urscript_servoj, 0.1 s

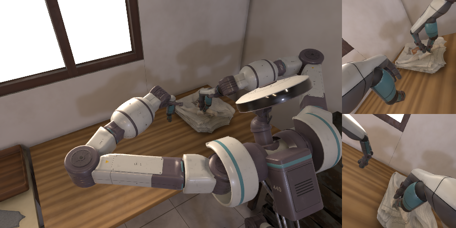R joints 149 42 -102 132 60 -73 92, 641 -10 168, 12 11 -99, 98 13 13, 0, tips 19 48 153, 31 62 155, 6 64 154. L joints 140 71 -91 132 77 -58 36, 637 195 182, 11 -7 -99, -85 50 -13, 40, tips 21 -27 153, 30 -88 155, 6 -88 154. Torso joints 281. Base. Camera -379 565 962, 76 -28 -58, -37 -93 -3
servoj([2.5958, 0.7325, -1.7801, 2.3119, 1.0413, -1.2740, 1.6117]) # right
rq_move(255) # right
set_thumb([0.019, 0.048, 0.153]) # right
set_index([0.031, 0.062, 0.155]) # right
set_middle([0.006, 0.064, 0.154]) # right
servoj([2.4384, 1.2453, -1.5832, 2.2989, 1.3424, -1.0133, 0.6330]) # left
rq_move(169) # left
set_thumb([0.021, -0.027, 0.153]) # left
set_index([0.030, -0.088, 0.155]) # left
set_middle([0.006, -0.088, 0.154]) # left
set_torso([0.281])
set_base([0.000, 0.000, 0.0000])

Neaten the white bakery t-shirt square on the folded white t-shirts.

servoj([2.5804, 0.6997, -1.8021, 2.3443, 0.9798, -1.3068, 1.6711]) # right
set_thumb([0.025, 0.079, 0.139]) # right
set_index([0.028, 0.042, 0.144]) # right
set_middle([0.007, 0.054, 0.149]) # right
servoj([2.4370, 1.2441, -1.5849, 2.2994, 1.3394, -1.0130, 0.6330]) # left
set_thumb([0.021, -0.028, 0.153]) # left
set_index([0.030, -0.087, 0.155]) # left
set_torso([0.282])
set_base([0.000, 0.000, 0.0002])
